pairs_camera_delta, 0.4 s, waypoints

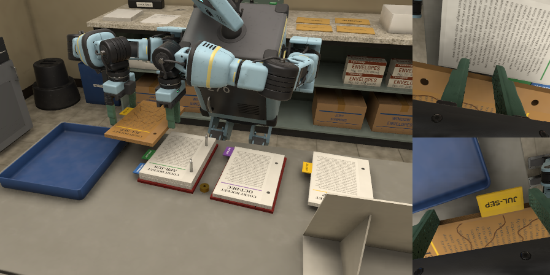R -269 -81 1100, -2 84 55, 34 -51 79, 109. L -100 -50 1051, 4 85 53, -33 51 -80, 29. Base. Camera 632, -1 -85 -53

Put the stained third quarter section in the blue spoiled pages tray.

R: position x=+7 y=+0 z=-3 rotation rx=-0.6 ry=+0.8 rz=-1.4 grip=+1 | L: position x=-8 y=-4 z=+2 rotation rx=+0.3 ry=-1.1 rz=+1.4 grip=-1 | base forward=+14 left=-61 turn_left=+0.0
